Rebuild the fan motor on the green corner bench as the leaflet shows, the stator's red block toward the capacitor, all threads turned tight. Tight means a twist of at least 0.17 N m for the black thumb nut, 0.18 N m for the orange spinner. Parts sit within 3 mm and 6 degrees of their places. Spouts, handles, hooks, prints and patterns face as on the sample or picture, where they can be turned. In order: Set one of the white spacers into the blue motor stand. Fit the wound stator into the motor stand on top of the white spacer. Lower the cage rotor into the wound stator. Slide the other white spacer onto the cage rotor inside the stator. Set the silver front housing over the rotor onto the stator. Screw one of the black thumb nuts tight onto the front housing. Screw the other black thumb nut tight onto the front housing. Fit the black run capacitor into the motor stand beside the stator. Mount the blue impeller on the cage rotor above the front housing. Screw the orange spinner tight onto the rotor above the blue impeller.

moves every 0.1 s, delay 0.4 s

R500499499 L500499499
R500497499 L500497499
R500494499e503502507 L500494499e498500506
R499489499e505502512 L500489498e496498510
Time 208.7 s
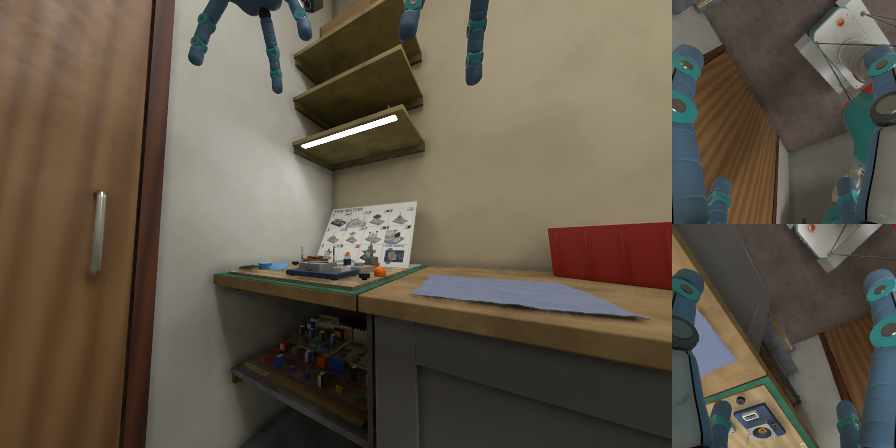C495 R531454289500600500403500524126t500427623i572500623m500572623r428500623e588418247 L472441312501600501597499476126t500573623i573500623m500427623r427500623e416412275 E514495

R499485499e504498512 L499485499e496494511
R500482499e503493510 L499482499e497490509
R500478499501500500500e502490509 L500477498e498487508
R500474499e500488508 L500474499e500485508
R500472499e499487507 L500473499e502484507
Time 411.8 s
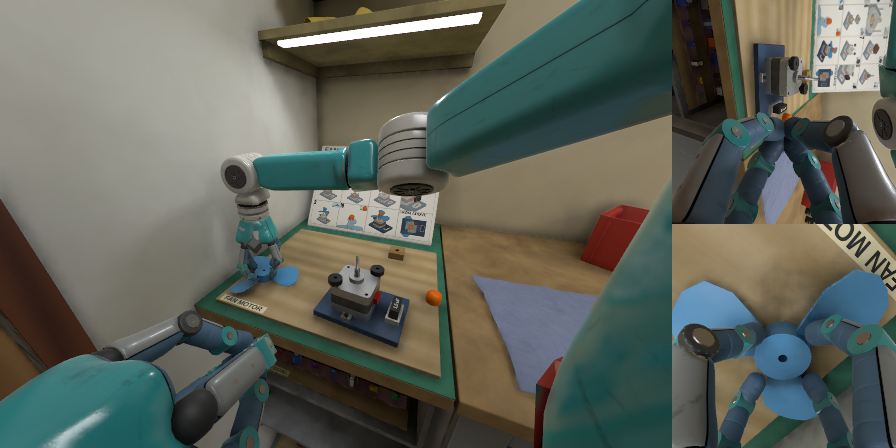C524 R457574354499600500413499549042t500473623i528500623m500528623r472500623e526511331 L482540277522547586446433551003t500508622i507500622m500492623r493500622e430550183 E456524

Rt500507497i492500497m500491497r508500497
Rt500512496i486500494m500484494r514500494
R502493499t500512495i484500493m500483493r516500493
R505482497t500509497i489500496m500488496r512500496
R512470495500503500500t500504498i495500498m500495498r505500498
R520460491500505500500t500500501i497500500m500498501r503500500
R528455487500506500500t500501500i497500500m500498500r502500500
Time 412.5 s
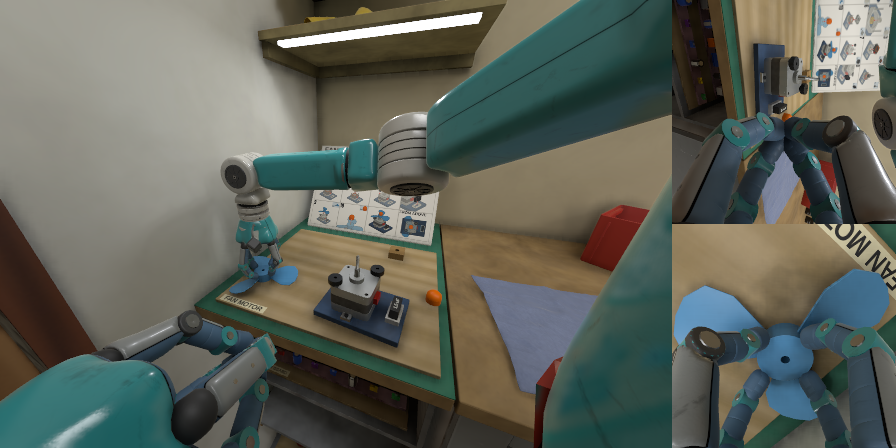C524 R457574354499600500413499549035t500478623i524500623m500525622r476500623e526511331 L482540277522547586446433551003t500508622i507500622m500492623r493500622e430550183 E456524

R532457485500506500500t500499503i503500504m500503504r497500504
R522473490500504500500t500499503i502500504m500502504r498500504
R508491496t500500503i501500503m500501503r499500503
Rt500503501i497500501m500497501r503500501
R500499500500500500500t500505500i495500500m500495500r505500500
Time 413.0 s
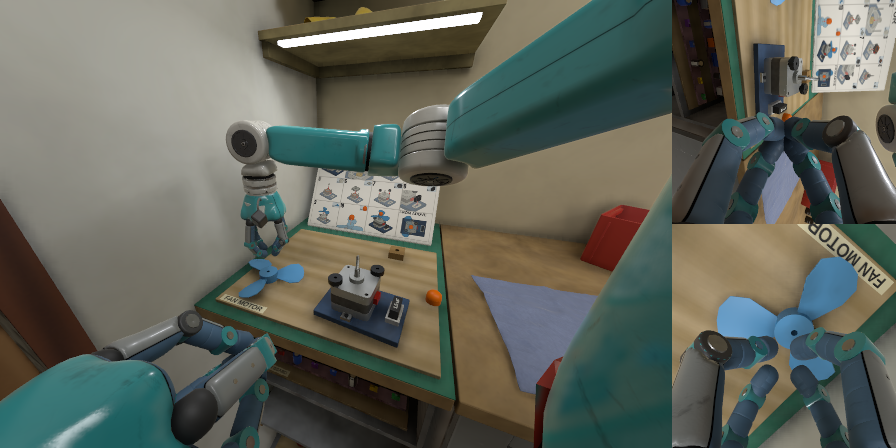C524 R465558351499600500416499554017t500486620i515500620m500516620r485500620e537508337 L482540277522547586446433551003t500508622i507500622m500492623r493500622e430550183 E456524

Rt500506500i494500500m500495500r505500500
Rt500505500i494500500m500495500r506500500
Rt500505500i494500500m500494500r506500500
Rt500506500i494500500m500494500r506500500
Rt500505500i494500500m500494500r506500500
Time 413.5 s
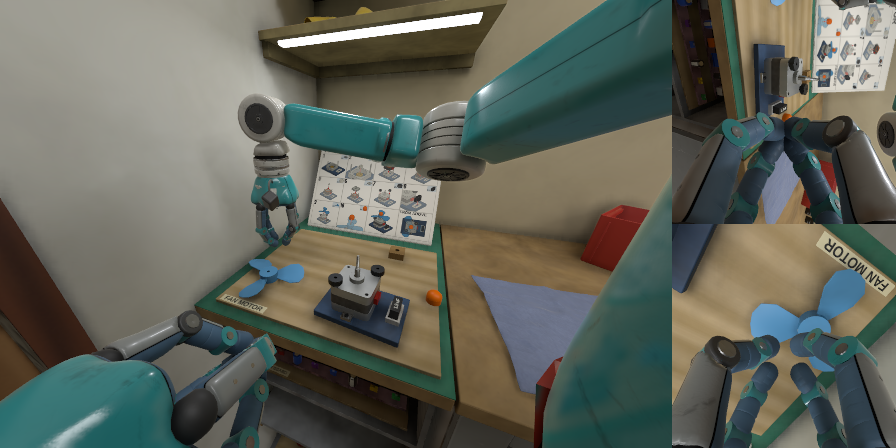C524 R471552348499600500418499557015t500487623i514500623m500515623r485500623e543507338 L482540277522547586446433551003t500508622i507500622m500492623r493500622e430550183 E456524

R497500501500497500500t500490499i508500499m500507499r492500499
R491504503500492500500t500480499i517500498m500516499r484500498
R484513507500487500500t500478499i523500498m500523499r478500498
R478526510500483499500t500483499r481500500
R479531510500481499500
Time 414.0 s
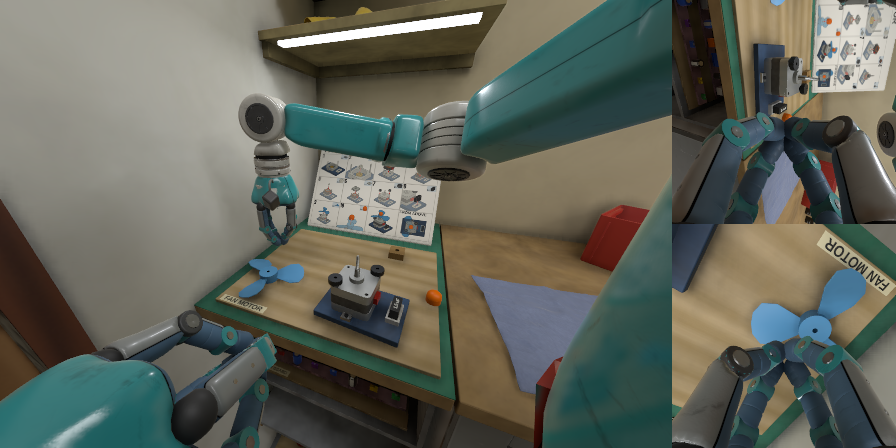C524 R471552348499600501418499557002t500493625i508500625m500509624r491500625e543507338 L482540277522547586446433551003t500508622i507500622m500492623r493500622e430550183 E456524

R486527506500482500500m500505500
R494517503500487500500r498500500
R498506501
R500500500
hold
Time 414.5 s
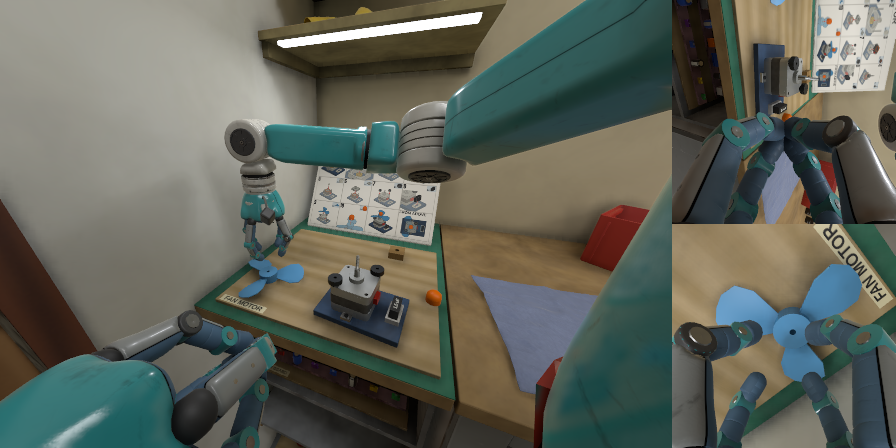C524 R462561352500600500406500535047t500470623i530500623m500530623r470500623e533508336 L482540277522547586446433551003t500508622i507500622m500492623r493500622e430550183 E456524

R501499499500500500500
R501502499500499500500
R500510499
R500516499500499500500
R500517499
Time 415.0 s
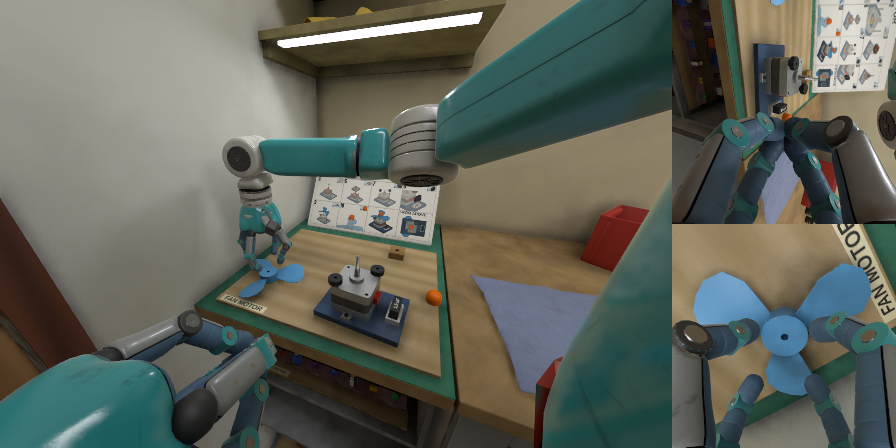C524 R460566353500600500403500524049t500469623i532500623m500531623r469500623e531509334 L482540277522547586446433551003t500508622i507500622m500492623r493500622e430550183 E456524

R501512499
hold
hold
hold
hold
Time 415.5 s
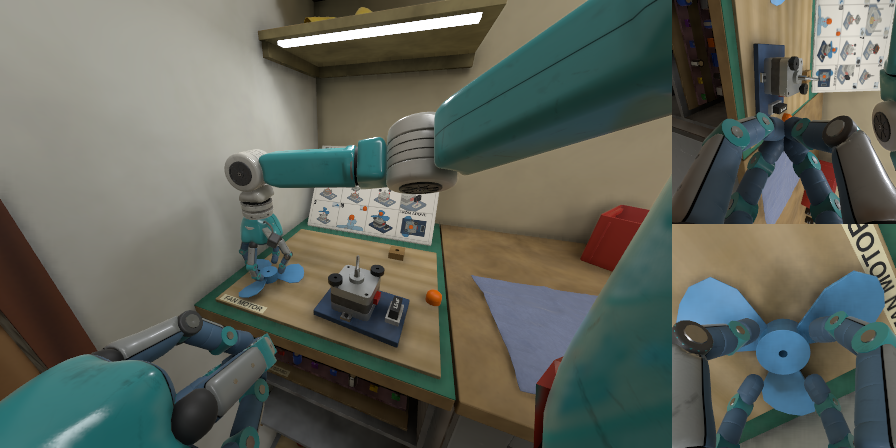C524 R460572353500600500403500522049t500469623i532500623m500531623r469500623e530511333 L482540277522547586446433551003t500508622i507500622m500492623r493500622e430550183 E456524

Rt500504500i496500500m500495500r505500500
hold
Ri496500500m500495500r505500500
Rt500504500i496500500m500495500r505500500
Rt500504500i496500500m500495500r505500500
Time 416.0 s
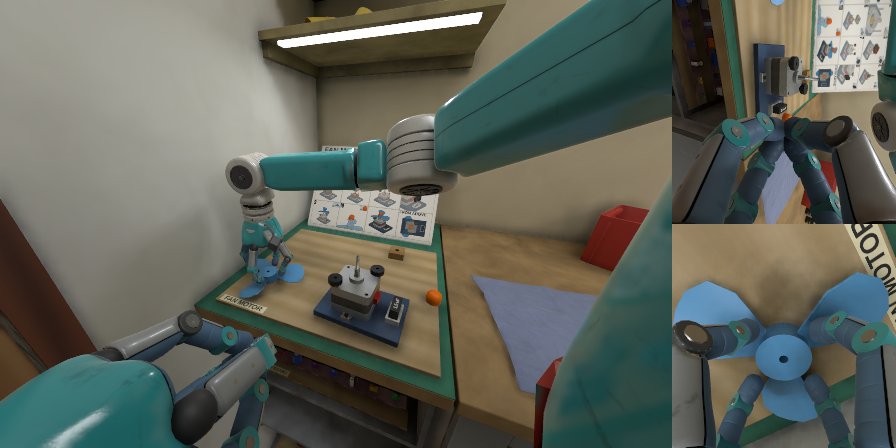C524 R460574353500600500403500523049t500469623i532500623m500531623r469500623e530512332 L482540277522547586446433551003t500508622i507500622m500492623r493500622e430550183 E456524

Ri496500500m500495500r505500500
Ri496500501m500500499r500500499
Rt500499500i500500501m500498499r502500499
Rt500504499i494500498m500492497r508500497
Rt500508497i489500495m500486495r514500495
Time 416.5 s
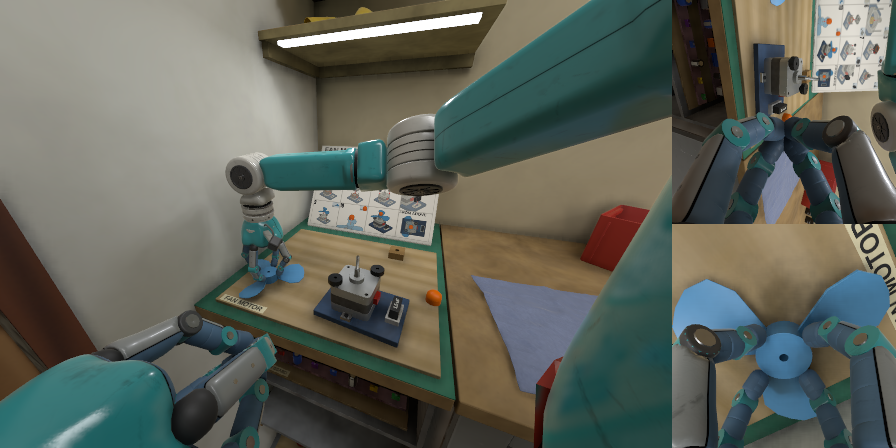C524 R460574353500600500403500523037t500475623i526500623m500525624r475500624e530512332 L482540277522547586446433551003t500508622i507500622m500492623r493500622e430550183 E456524

R502494499
R504483498500502500500t500505498i493500497m500491497r509500497
R510471495500505500500t500503499i493500498m500492498r507500498
R518460491501509501500t500501500i493500497m500495498r508500497
R526455488501512501500t500502500i493500498m500495499r507500498
R531455486500513500500t500504499i494500498m500495498r506500498
R535460483499513499500t500498502i503500503m500504503r496500503e534489511
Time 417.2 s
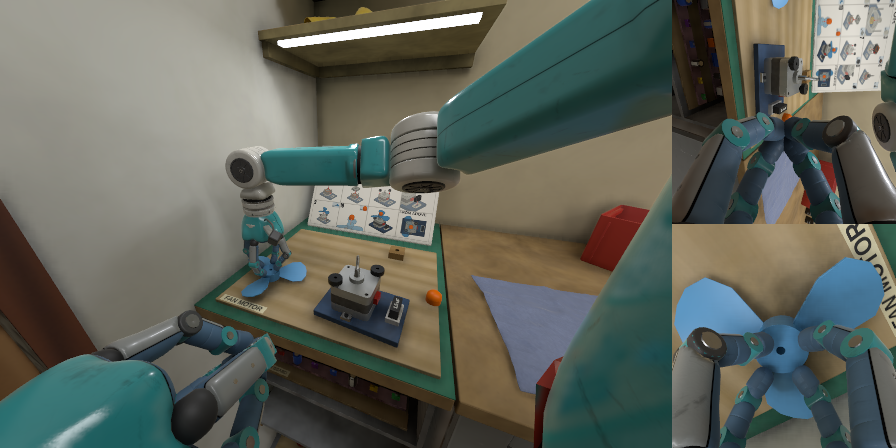C524 R461569352500600500403500525023t500481621i522500622m500517621r480500622e531511333 L482540277522547586446433551003t500508622i507500622m500492623r493500622e430550183 E456524

R538466482500513500500t500500503i502500504m500502504r497500504e538480513
R528480487500509500500i502500504r498500504e528483509
R512492494t500503501i498500501m500498502r502500502
Rt500505500i495500500m500496500r505500500
Rt500506500i494500500m500495500r506500500
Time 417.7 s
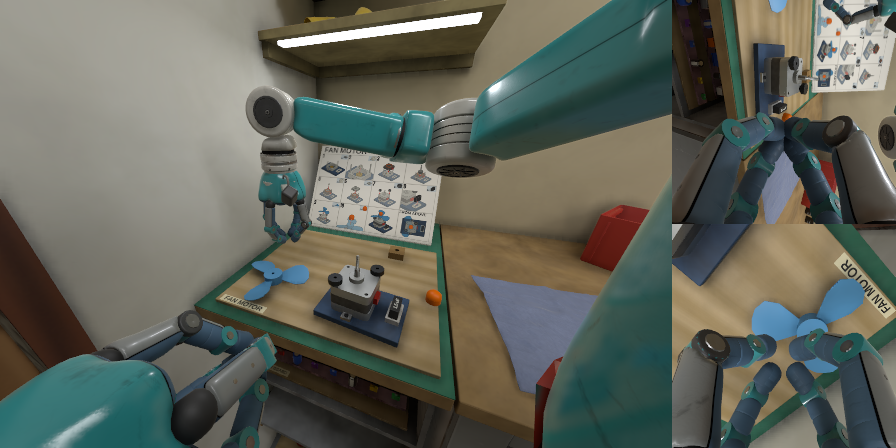C524 R477548345500600501411499545017t500483621i515500621m500513620r486500621e547506340 L482540277522547586446433551003t500508622i507500622m500492623r493500622e430550183 E456524

Rt500505500i495500500m500494500r506500500
Rt500505500i494500500m500495500r506500500
Rt500505500i494500500m500494500r506500500
Rt500505500i494500500m500494500r506500500
R499499500t500497499i503500499m500504499r496500499
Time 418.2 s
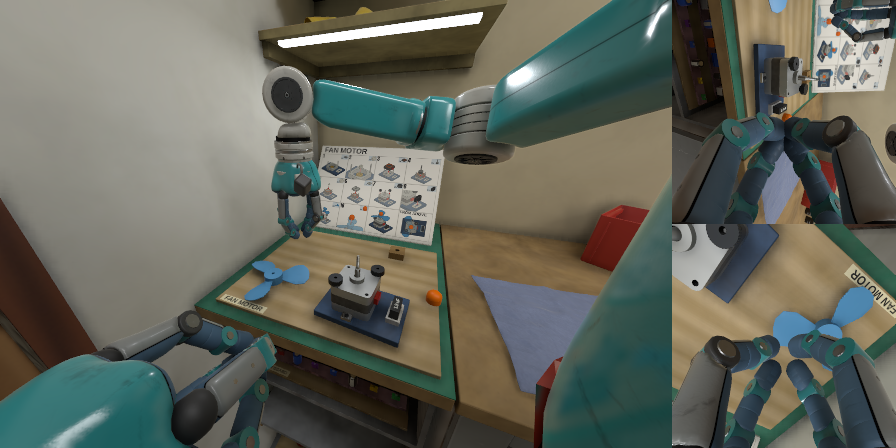C524 R482545343500600501413500550011t500487623i513500624m500511623r489500624e554502342 L482540277522547586446433551003t500508622i507500622m500492623r493500622e430550183 E456524

R494500502500497500500t500487499i513500498m500513498r487500498
R487503506500494500500t500479499i521500499m500522498r478500498
R477515510500490500500t500480500i521500500m500521500r479500500
R470528513500487500500
R469536514500487500500t500495500r492500500
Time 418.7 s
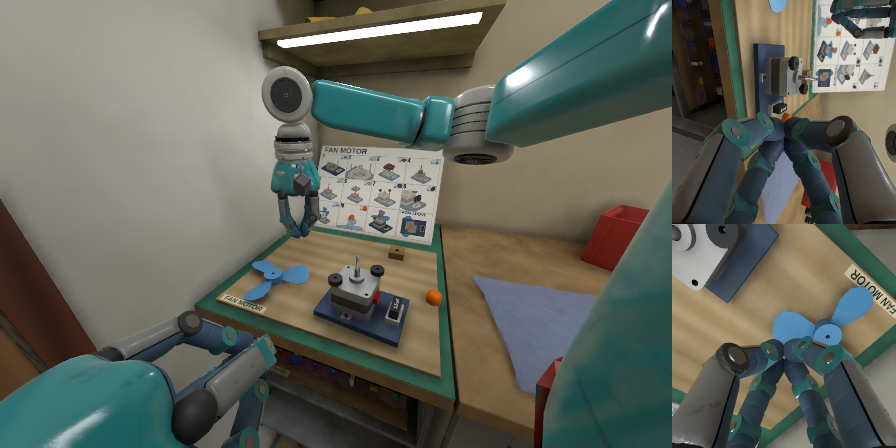C524 R481545343500600501413500550003t500491624i509500624m500508625r492500625e554502342 L482540277522547586446433551003t500508622i507500622m500492623r493500622e430550183 E456524

R473537512500487500500
R482531508500488500500
R490523504500490500500
R496511502500494500500
hold
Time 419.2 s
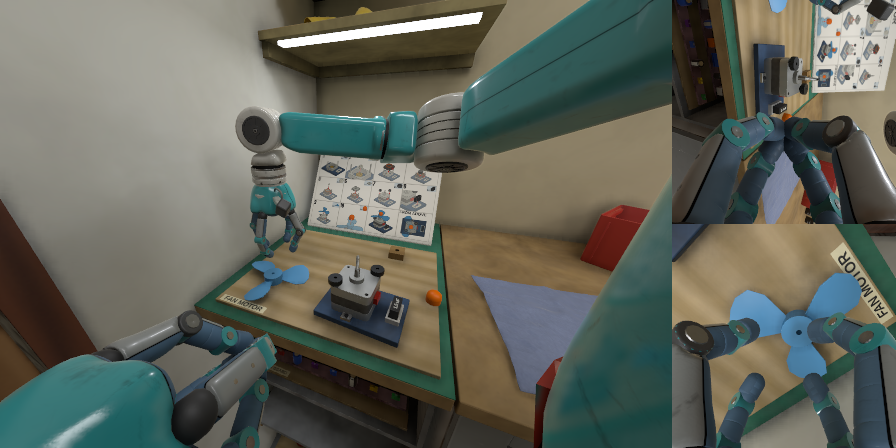C524 R467558349500600500405500531049t500469623i531500623m500530623r470500623e542505339 L482540277522547586446433551003t500508622i507500622m500492623r493500622e430550183 E456524

hold
R501499499
R501500499
R500507499501500501500
R500514499
R500517499
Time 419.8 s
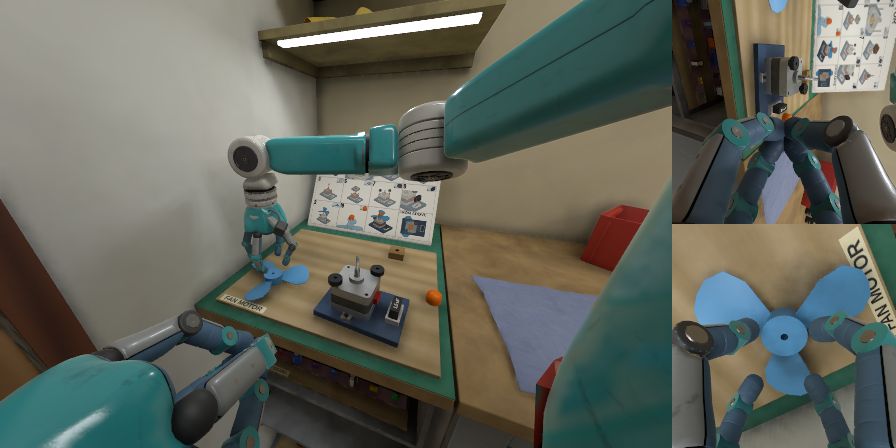C524 R463566351500600500402500519049t500469623i532500623m500531623r468500623e534507336 L482540277522547586446433551003t500508622i507500622m500492623r493500622e430550183 E456524

R500515499
R501508499
R501501500
hold
hold
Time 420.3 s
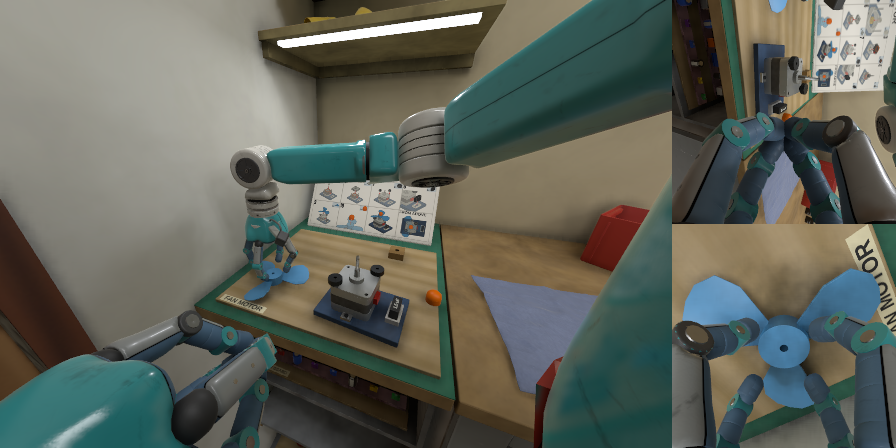C524 R463572351500600501402499519049t500469623i532500623m500531623r468500623e534510335 L482540277522547586446433551003t500508622i507500622m500492623r493500622e430550183 E456524

hold
hold
hold
Rt500505500i495500500m500494500r505500500
hold
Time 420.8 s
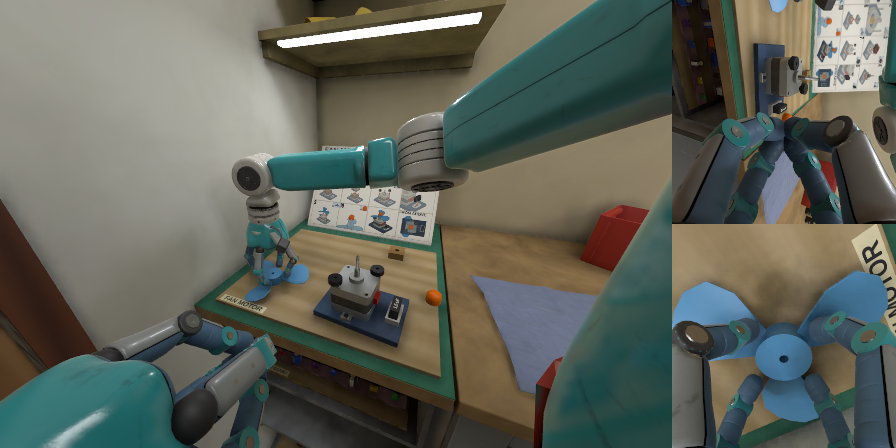C524 R463574351500600501402499519049t500469623i532500623m500531623r468500623e534511334 L482540277522547586446433551003t500508622i507500622m500492623r493500622e430550183 E456524

Rt500505500i495500500r505500500
Rt500505500i495500500m500494500r505500500
Rt500505500i495500500m500494500r505500500
Rt500503500i495500500m500497500r505500500
Rt500499500i495500500m500499499r500500499
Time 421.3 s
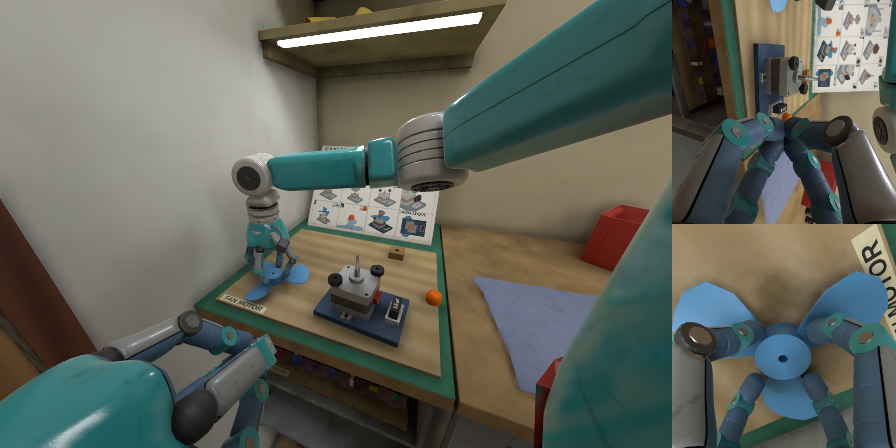C524 R463574351500600501402499519043t500472623i529500623m500528623r471500623e534511334 L482540277522547586446433551003t500508622i507500622m500492623r493500622e430550183 E456524

Rt500504498i496500498m500493497r505500498
Rt500509497i490500496m500486495r511500496
Rt500512495i487500494m500483493r516500494
R502494499500501500500t500507498i493500497m500490497r509500497
R504485498500502500500
R509473496500505500500i494500498m500493498r507500498
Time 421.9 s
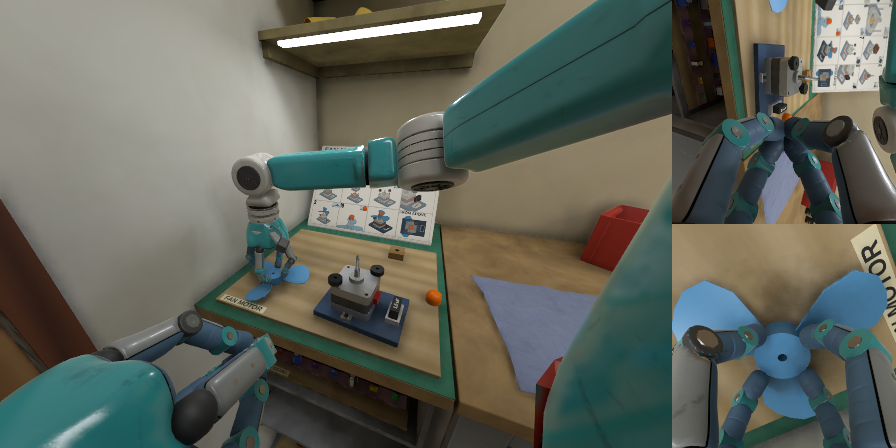C524 R463574351500600501402499519036t500475623i524500623m500524623r474500623e534511334 L482540277522547586446433551003t500508622i507500622m500492623r493500622e430550183 E456524

R516461492500509500500t500504498i493500497m500491496r508500497
R523456489500513500500t500505497i491500496m500490495r509500496
R528456487500514500500t500506497i490500496m500489495r511500495
R533460484500514500500t500507497i489500495m500488494r512500495e533487510
R537465482500514500500t500508496i487500494m500486493r513500494
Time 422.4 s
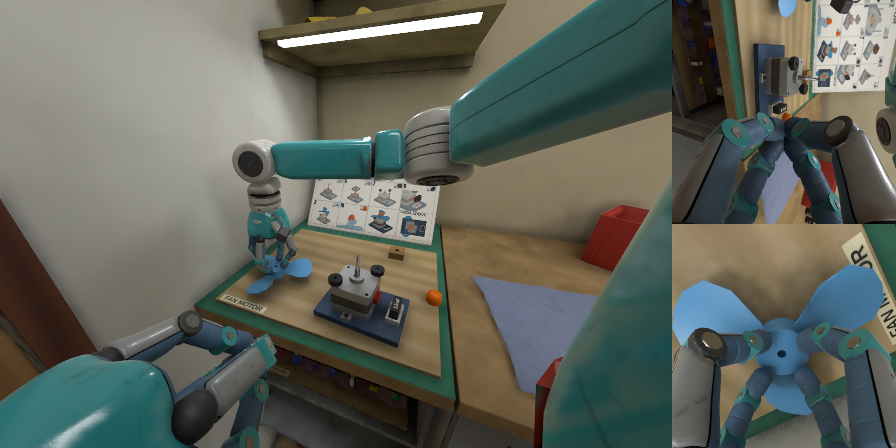C524 R466566350500600501403499525027t500479622i521500622m500520623r478500622e537509336 L482540277522547586446433551003t500508622i507500622m500492623r493500622e430550183 E456524

R541472481500515500500t500509497i486500494m500485493r514500494e539484507
R545479479499515500500e543482505
R546487478499514500500e546485501
R546494478499514500500t500509496e544490496
R539501481500513500500e538496493
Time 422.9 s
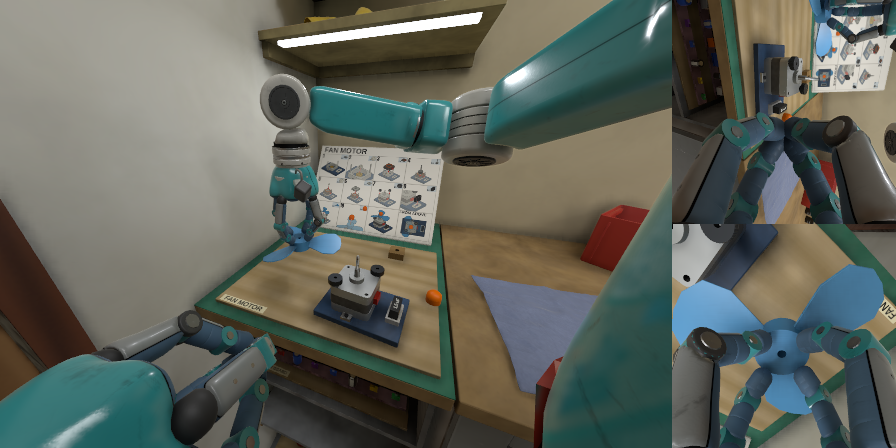C524 R483545342499600501413499548027t500479622i521500622m500520623r478500622e553503342 L482540277522547586446433551003t500508622i507500622m500492623r493500622e430550183 E456524

R527508487500510500500
R515509493500506500500
hold
hold
hold
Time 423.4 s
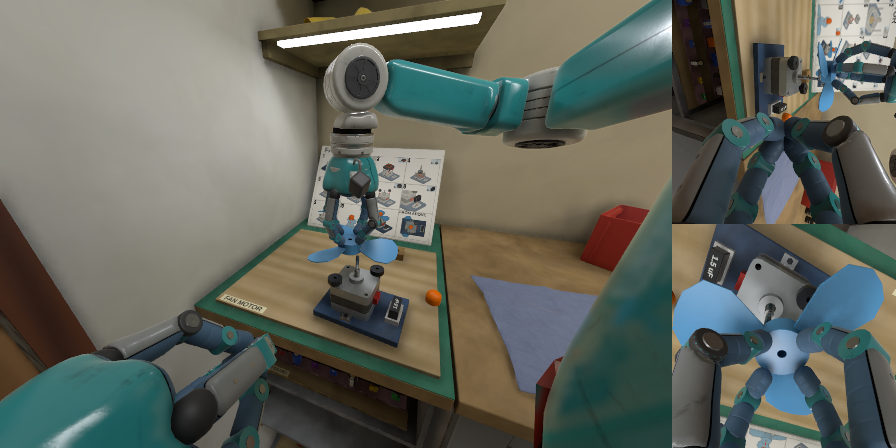C524 R505542332499600501428499569027t500480622i521500622m500520623r478500622e576496341 L482540277522547586446433551003t500508622i507500622m500492623r493500622e430550183 E456524

R501499499
hold
R500499500500502499500
R499500501502505497500
R499504501503506497500
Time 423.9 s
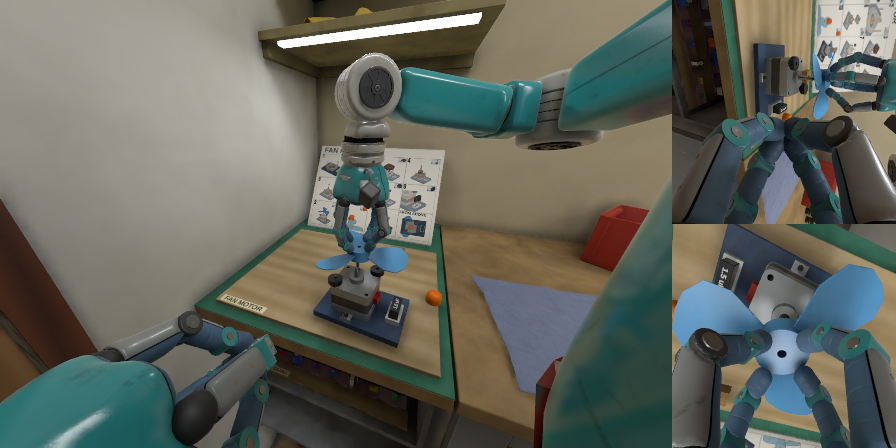C524 R508544331499600501430499572027t500480622i521500622m500520623r478500622e580497340 L482540277522547586446433551003t500508622i507500622m500492623r493500622e430550183 E456524

R500511501
R501515501501501499500
R502514500
R501510501
R501505501
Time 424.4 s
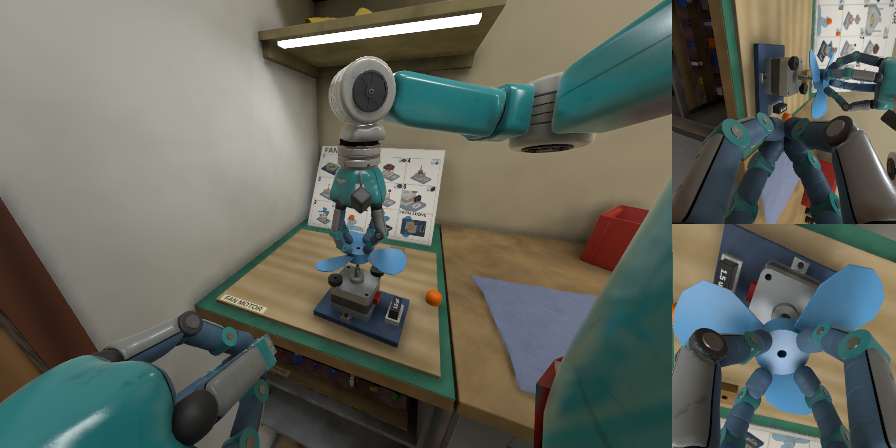C524 R507545331502600503434499575027t500480622i521500622m500520623r478500622e578498340 L482540277522547586446433551003t500508622i507500622m500492623r493500622e430550183 E456524

hold
hold
R502498501500499500500
R502494500499498501500
R502488500499497502500
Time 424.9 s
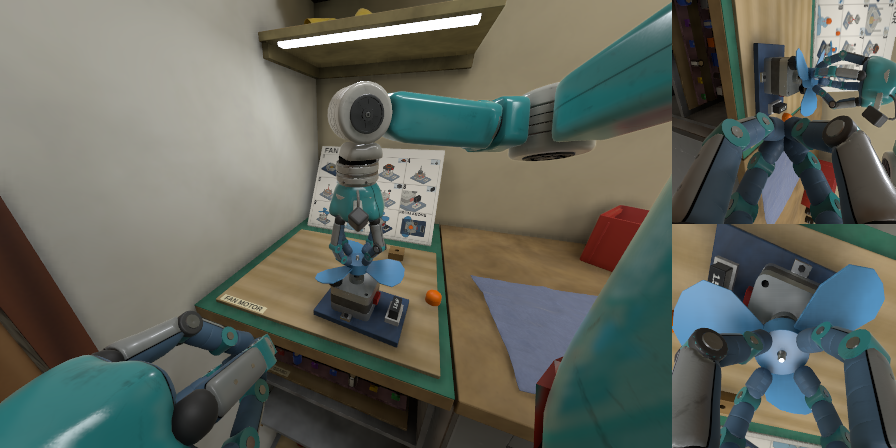C524 R507551331503600504435499576027t500480622i521500622m500520622r478500622e578501340 L482540277522547586446433551003t500508622i507500622m500492623r493500622e430550184 E456524

R502484500498496502500
R502486499t500508497i488500495m500487494r513500495
R501489499499498501500t500507497i490500495m500489495r511500495
R501493500
R501497500500499500500
hold
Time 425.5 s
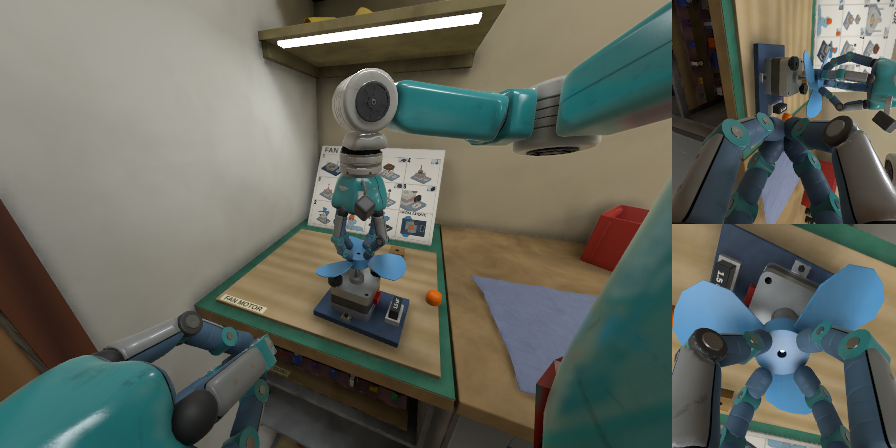C524 R508547331500600501432499573027t500480622i521500622m500520623r478500622e580498340 L482540277522547586446433551003t500508622i507500622m500492623r493500622e430550183 E456524

hold
R498498499501504498500
R497499499501508496500
R497506499501506497500
R499513500
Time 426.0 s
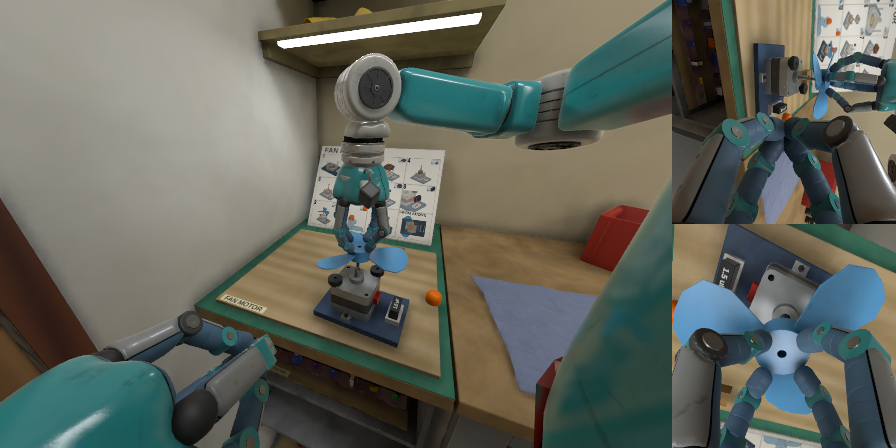C524 R508544331500600501430499572027t500480622i521500622m500520622r478500623e580497340 L482540277522547586446433551003t500508622i507500622m500492623r493500622e430550183 E456524

R501515500
R501512499i489500495m500488494r512500494
R500506499i488500495m500487494
Rt500508496r513500494
Ri487500494m500486493r514500494
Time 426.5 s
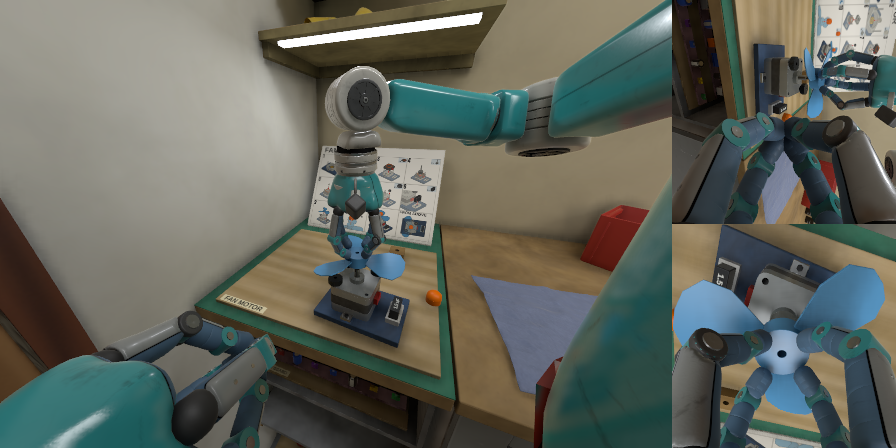C524 R507548331504600502436501577027t500480622i521500622m500520622r478500623e577499340 L482540277522547586446433551003t500508622i507500622m500492623r493500622e430550183 E456524

Rt500509496i486500494m500485493
Ri487500494m500486493 L500499501
R501500500t500505498i491500497m500491496r509500496 L500501506500502500500
R501501500t500498499i500500499m500501499r500500499 L500504514500503499500
R500500500t500493501i507500501m500508501r494500501 L499508525500506498500
R500498500t500491501i508500501m500510501r493500501 L500510535500508498500
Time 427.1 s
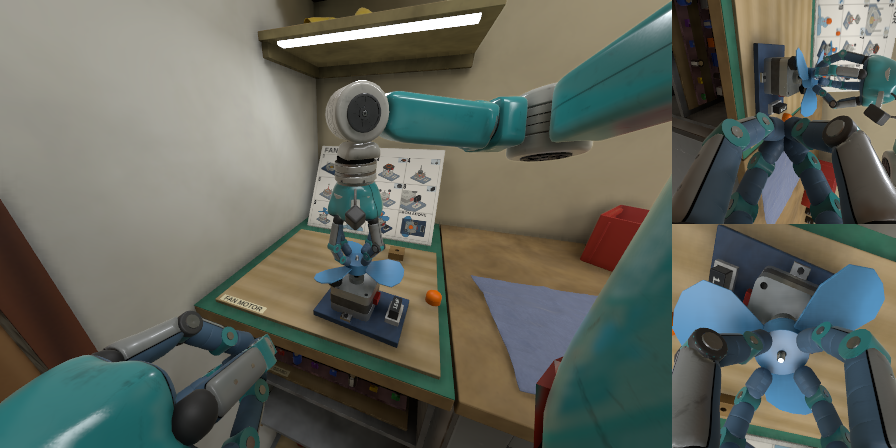C524 R507551331504600502436501577027t500480622i521500622m500520622r478500622e577501340 L482540277522547586446433551003t500508622i507500622m500492623r493500622e430550183 E456524

R501488500t500492501i509500501m500510501r493500501 L499513543501510497500
R505479500500497500500t500497501i504500501m500505501 L499515548502512496500e484480533
R523481502499483500500m500501500r499500500 L499516550502512496500
R543490505498466500500 L499515549502511496500
R553501506498453500500 L500514545503510497500
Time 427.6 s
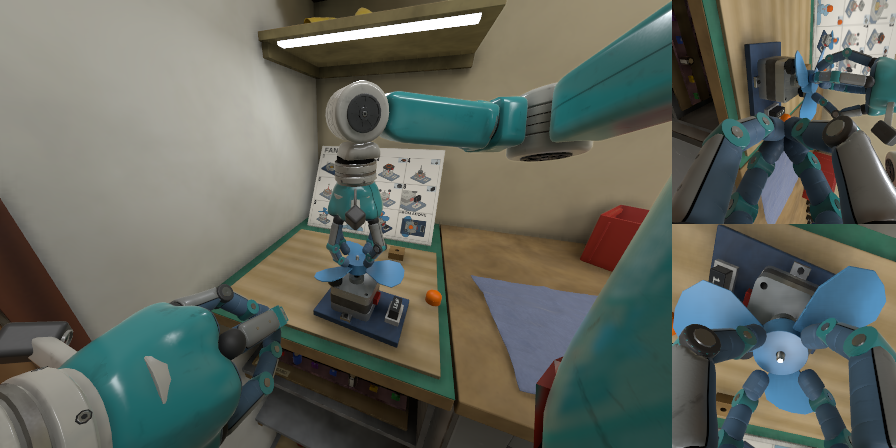C524 R507550331504600502436501577040t500473623i526500623m500526623r474500623e577501340 L482544289531546583450434556003t500508622i507500622m500492623r493500622e426546190 E456524

R554510505498447500500 L500512538503509497500
R550519504498444499500 L498508526502506498500
R545527505498443500500 L498504517501503498500
R538535504498443500500 L500502508501502499500
R529540503498445500500
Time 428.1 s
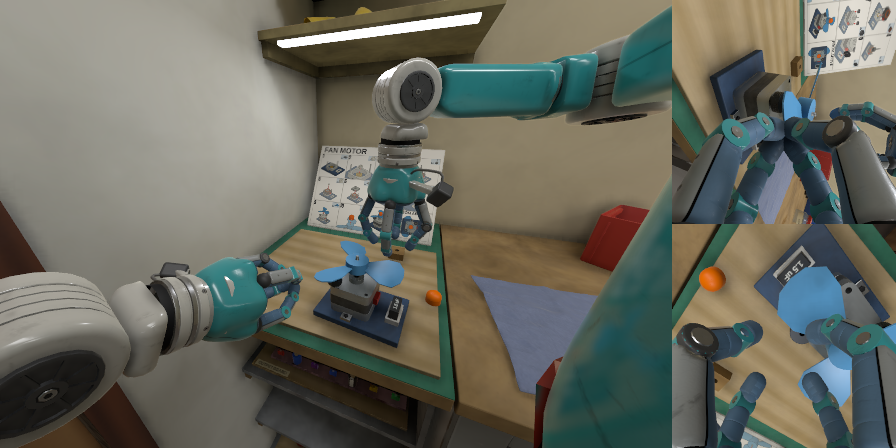C524 R524546333502600501406501533044t500471624i529500623m500529623r471500623e593488336 L482553315551540576457435563003t500508622i507500622m500492623r493500622e417532211 E456524

R518535501499453500500
R510525501499463500500
R504513500500479500500
R501504499500492500500
hold
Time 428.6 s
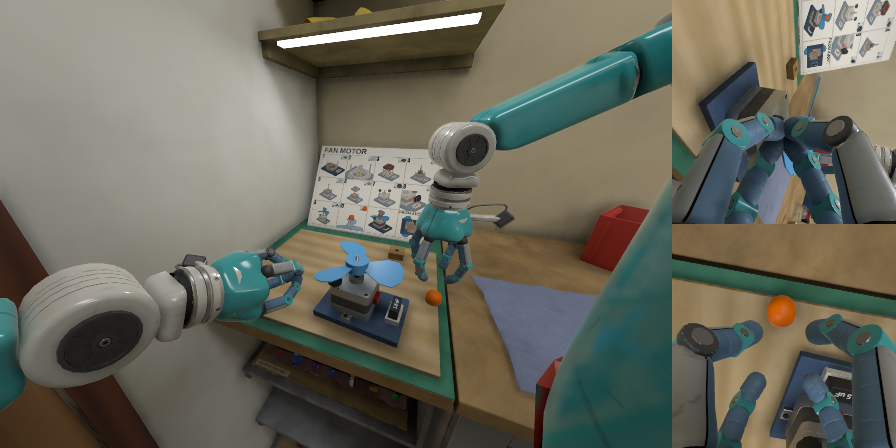C524 R545564336500600500422500438044t500471624i529500623m500529623r472500623e608475327 L481554321556537574459434563003t500508622i507500622m500492623r493500622e415520222 E456524

hold
hold
Re504506497
Re506514494
Re508521491
Re509524489
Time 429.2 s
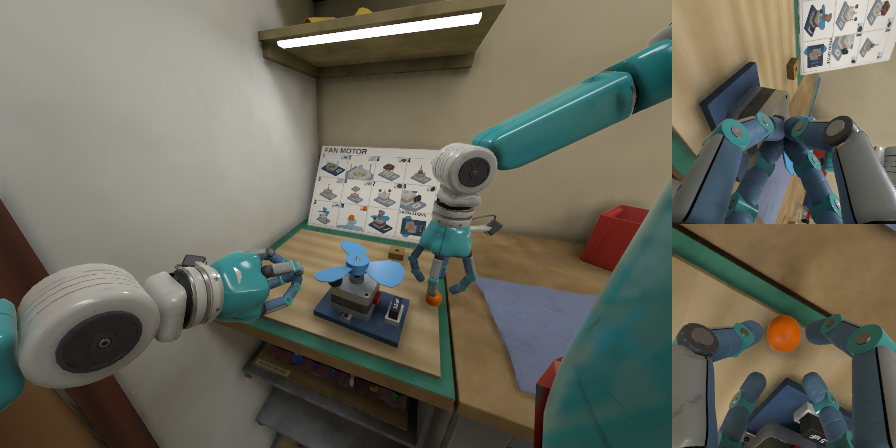C524 R546569336500600500441500419044t500471624i529500623m500529623r472500623e609478327 L481555321555537574459434563003t500508622i507500622m500492623r493500622e415521221 E456524

Re509525488
R500499500e508527487
Re507531485
Re505534483
Re503536482
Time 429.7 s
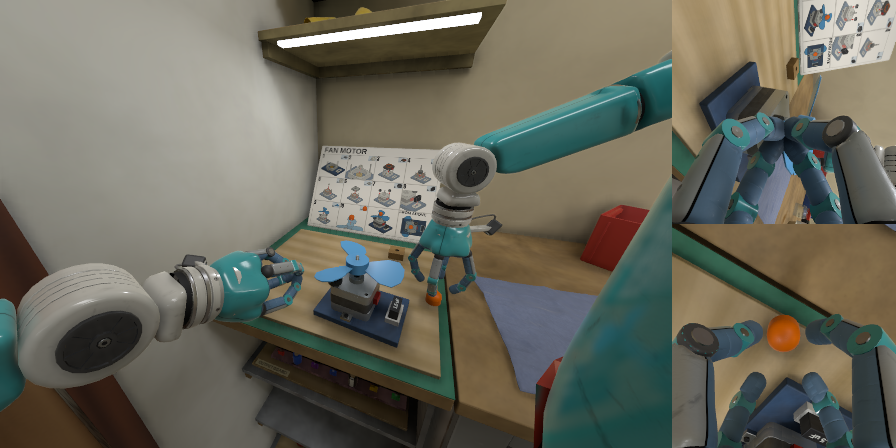C524 R546569336500600500441500419044t500471624i529500623m500529623r472500623e612486324 L481554321556537574459434563003t500508622i507500622m500492623r493500622e415521221 E456524

Re500536481
Re499525487
hold
hold
hold
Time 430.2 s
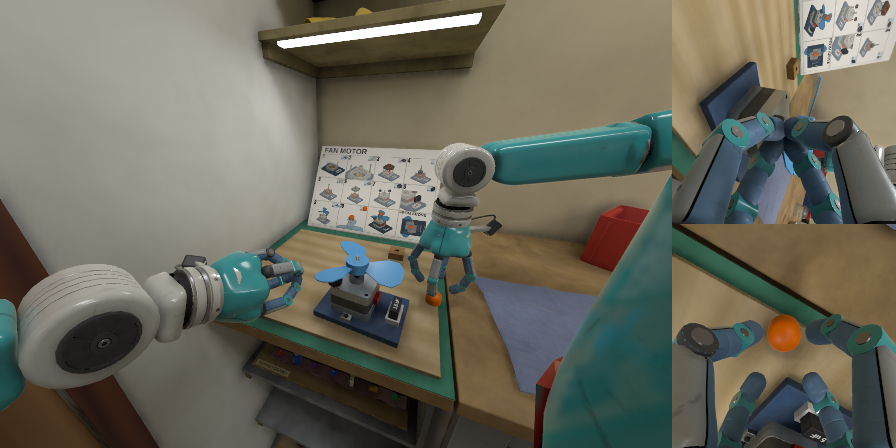C524 R546569336500600500441500419044t500471624i529500623m500529623r472500623e615503315 L481555321555537574459434563003t500508622i507500622m500492623r493500622e415521221 E456524

R501503500t500503499i497500499m500497499r503500499
R501508500501501500500t500507498i491500498m500492498r508500498
R501514499t500503499i497500499m500497499r503500499
R501517499t500499501i500500501m500500501r499500501
R500515499t500497501i503500501m500503501
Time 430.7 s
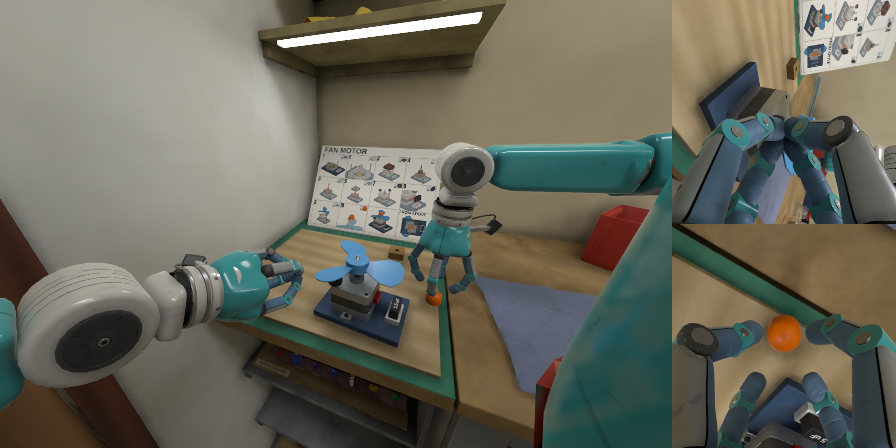C524 R546569336500600500441500419044t500471624i529500623m500529623r472500623e615509312 L481554321555537574459434563003t500508622i507500622m500492623r493500622e415521221 E456524

R500509500
R500504500
hold
hold
hold
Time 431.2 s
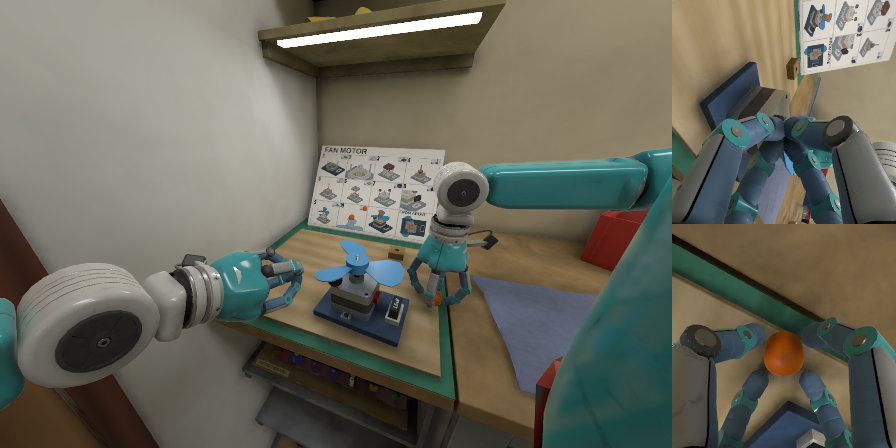C524 R546577336500600501440500420039t500474623i526500623m500526623r474500623e614512310 L481554321555537574459434563003t500508622i507500622m500492623r493500622e415521221 E456524

Rt500506500i495500500m500496500r505500500
hold
Ri495500500m500496500r506500500
Rt500506500i495500500m500495500r506500500
Rt500505500i495500500m500495500r506500500
Rt500506500i495500500r506500500
Rt500501500i498500500m500499500r502500500
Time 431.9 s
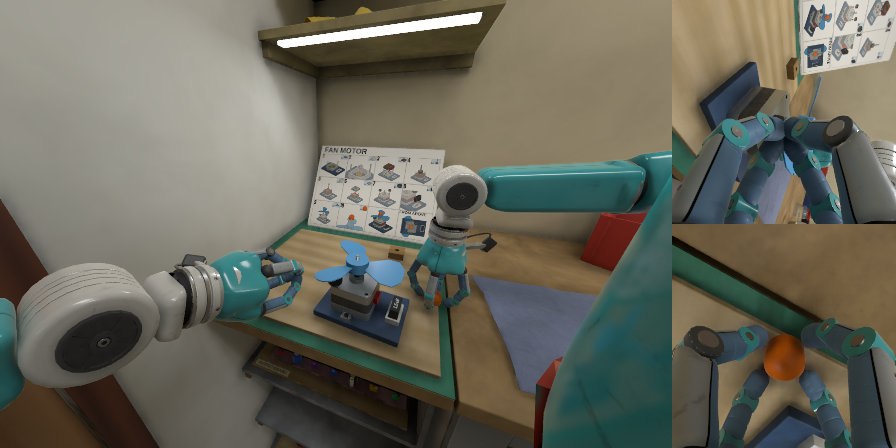C524 R546577336500600501440500420037t500476623i525500623m500526623r475500623e614513310 L481554321555537574459434563003t500508622i507500622m500492623r493500622e415521221 E456524

Rt500505497i492500496m500493497r507500496
Rt500509495i486500493m500487494r514500493
Rt500513493i482500490m500483491r518500490
R500494499500498500500t500512494i483500491m500484492r517500491
R498486499500496500500r516500492
